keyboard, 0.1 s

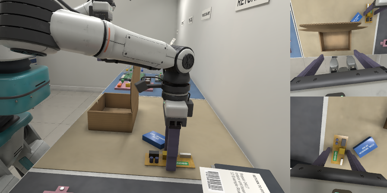R 78 317 498, 0 100 0, 4 0 100, 70. L -141 84 759, 0 100 0, 4 0 -100, 128. Base. Camera 332, 1 29 96, 100 -4 0

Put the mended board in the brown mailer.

-
